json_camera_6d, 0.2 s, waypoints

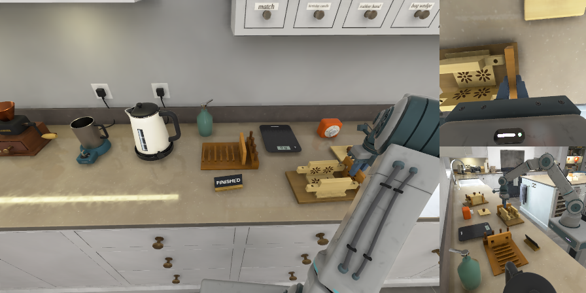R 512 97 723, -1 75 66, 100 -4 6, 14. Base. Camera 622, 0 -76 -65
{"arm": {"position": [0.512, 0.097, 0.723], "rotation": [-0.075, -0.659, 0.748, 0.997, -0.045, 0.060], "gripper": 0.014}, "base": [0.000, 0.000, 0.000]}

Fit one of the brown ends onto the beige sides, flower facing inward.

{"arm": {"position": [0.508, 0.098, 0.724], "rotation": [-0.075, -0.660, 0.748, 0.997, -0.045, 0.061], "gripper": 0.000}, "base": [0.000, 0.000, 0.000]}
